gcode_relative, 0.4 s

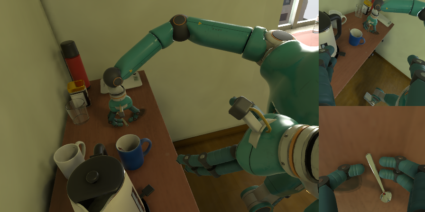R 575 -386 4, 0 -11 -99, 100 3 0, 23, tips 0 -21 129, 12 20 130, -12 19 130. L 402 71 311, 28 -83 -48, -82 -47 34, 126, tips 0 75 145, 12 -74 147, -12 -74 147. Camera 530 325 583, -12 -80 -59, -97 23 -11

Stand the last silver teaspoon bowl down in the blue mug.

T1 G91 G1 X-0.5 Y-1.7 Z-3.3 A0.9 B0.4 C10.2 S22.7
